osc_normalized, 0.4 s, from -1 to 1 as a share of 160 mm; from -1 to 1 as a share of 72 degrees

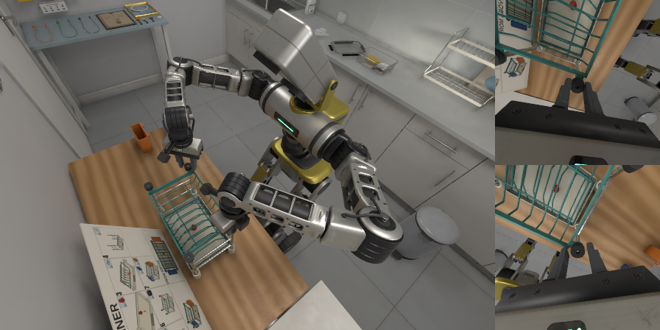R 435 -114 219, 0 0 -100, 66 -75 0, 35. L 436 156 218, 0 0 -100, -99 -12 0, 24. Base. Camera 590 359 852, -41 -45 -79, -80 60 7

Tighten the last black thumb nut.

[0.000, 0.000, 0.000, -0.001, 0.000, 0.003, 1.00, 0.000, 0.000, 0.000, 0.000, 0.000, 0.000, 1.00, 0.000, 0.000, 0.000]
